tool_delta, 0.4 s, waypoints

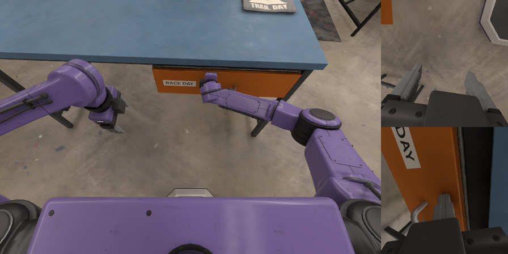R 89 606 576, 5 51 86, 3 -86 50, 0. L -224 464 272, 1 98 20, -5 20 -98, 80. Base. Head 0 63. Camera 1345, 0 89 45, 100 0 0

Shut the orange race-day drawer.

R500503506500500500501 L500499500 B500500500
